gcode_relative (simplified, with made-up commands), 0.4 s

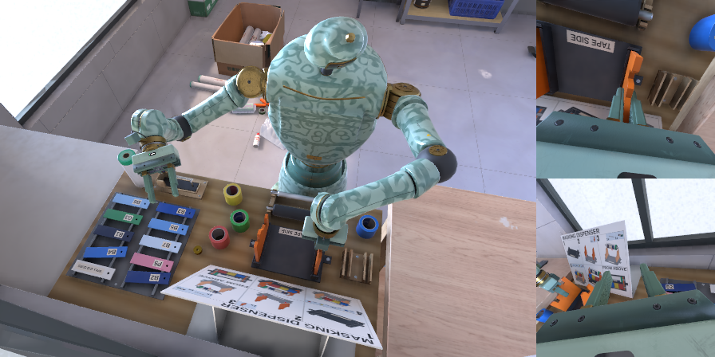R 617 -340 267, 83 48 -30, 46 -88 -13, 50. L 584 76 85, 0 0 -100, 0 100 0, 8. Base. Camera 967 43 956, -55 -16 -82, -24 97 -3

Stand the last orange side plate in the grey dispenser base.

T2 G91 G1 X-0.3 Y-0.2 Z-18.8 A0.0 B0.0 C0.0 S0.2
